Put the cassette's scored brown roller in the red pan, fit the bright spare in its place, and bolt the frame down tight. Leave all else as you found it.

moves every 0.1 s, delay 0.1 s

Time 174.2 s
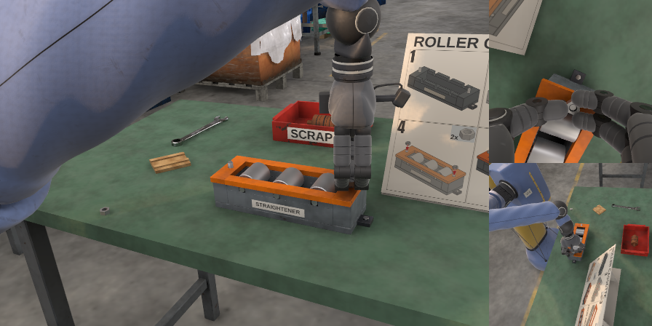C524 R535592431500600500475500403004t500486658i515510659m485513661e536475326

R500499500500550500500e505509499
R500499499500551499500
R500500499500550500500e505510498
R499500499500549500500
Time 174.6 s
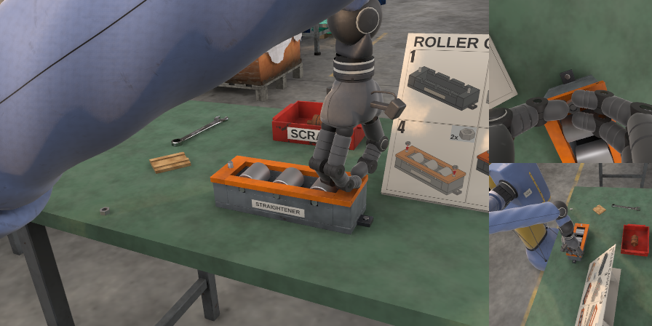C524 R536592431500600500416500445003t500486658i515511660m485513661e538478325

R499499499500549500500e504509498
R499500499499548500500
R499500500499548500500e504508500
R499500500500548500500
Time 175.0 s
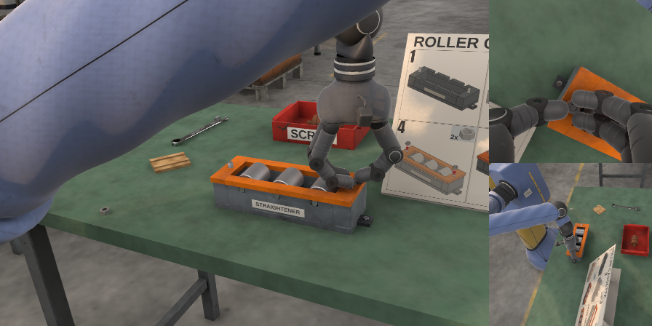C524 R536592431500600500401500514003t500486657i515511659m485513661e539481325

R499499500500548500500e504508498
R499499500500548500500
R498500500500549500500t500502500i500497499m500492496e503507499
R498500500500549500500
